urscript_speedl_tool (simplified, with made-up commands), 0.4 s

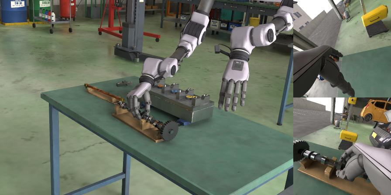R 18 557 1370, 21 90 -37, -79 -7 -61, 18, tips 15 29 124, 22 66 125, 5 57 126, -11 40 66, -27 38 60. L 288 399 1155, 0 100 0, 34 0 94, 96, tips 15 12 123, 26 -105 124, 5 -106 125, -16 -106 122, -40 -102 103. Base. Camera 609, 2 33 94, 100 -6 0

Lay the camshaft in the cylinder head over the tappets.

right: speedl(in_tool([0.001, -0.001, -0.001, 0.00, 0.00, 0.00]), a=5)
right: rq_move(255)
right: set_thumb([0.005, 0.035, -0.017])
right: set_index([-0.001, -0.021, -0.008])
right: set_middle([0.000, -0.022, -0.010])
right: set_ring([0.000, 0.001, -0.012])
right: set_little([0.000, 0.002, -0.009])
left: speedl(in_tool([0.000, 0.000, 0.000, 0.00, 0.00, 0.00]), a=5)
left: rq_move(0)
left: set_thumb([0.000, 0.000, 0.000])
left: set_index([0.000, 0.000, 0.000])
left: set_middle([0.000, 0.000, 0.000])
left: set_ring([0.000, 0.000, 0.000])
left: set_little([0.000, 0.000, 0.000])
set_base([0.000, 0.000, 0.000])
